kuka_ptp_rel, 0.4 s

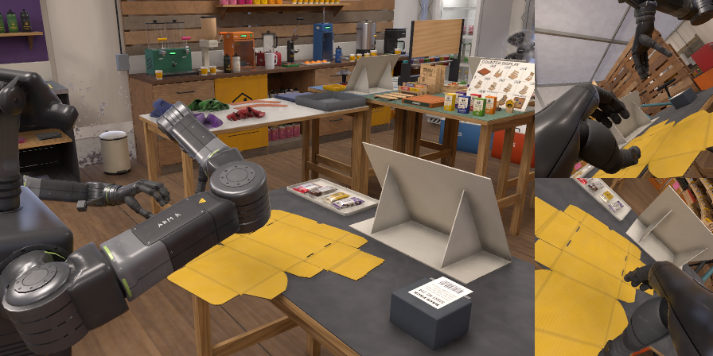R joints 114 6 -79 87 67 -97 78, 523 72 223, 0 0 -100, 100 0 0, 96, tips 15 -12 123, 21 106 124, 4 106 125, -13 107 122, -28 104 102. L joints 35 84 -44 95 13 55 66, 477 326 119, 42 -74 -52, -29 44 -85, 42, tips 15 -19 124, 21 -75 125, 4 -75 125, -12 -76 122, -27 -78 109. Torso joints 187. Base. Camera -69 -869 643, 58 74 -32, 78 -62 -2

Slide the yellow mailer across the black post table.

R: PTP_REL {A1 -0.02, A2 -0.02, A3 -0.01, A4 -0.09, A5 -0.01, A6 0.04, A7 -0.06}
L: PTP_REL {A1 1.53, A2 -10.78, A3 -1.55, A4 -9.39, A5 -7.97, A6 8.97, A7 -2.22}
L: GRIP(41.5)
